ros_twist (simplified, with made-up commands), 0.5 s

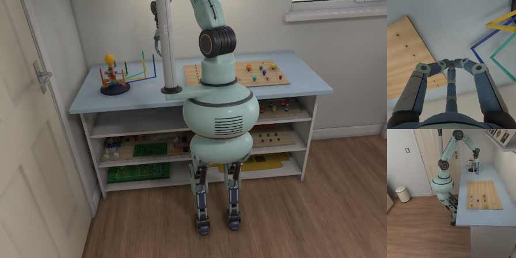R 419 209 954, 0 -1 -100, 82 57 -1, 9, tips 0 -11 147, 11 7 147, -11 6 146. Base. Camera -1275 254 1536, 84 -9 -54, -14 -99 -5

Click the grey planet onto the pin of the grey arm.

twist: {linear: {x: 0.017, y: 0.231, z: 0.036}, angular: {x: 0.00, y: 0.00, z: 0.00}}
gripper: {position: 0.004}
thumb: {thumb_x: 0.000, thumb_y: -0.003, thumb_z: 0.002}
index: {index_x: 0.004, index_y: 0.003, index_z: 0.004}
middle: {middle_x: -0.005, middle_y: 0.002, middle_z: 0.004}
cmd_vel: {linear: {x: 0.000, y: 0.000}, angular: {z: 0.000}}
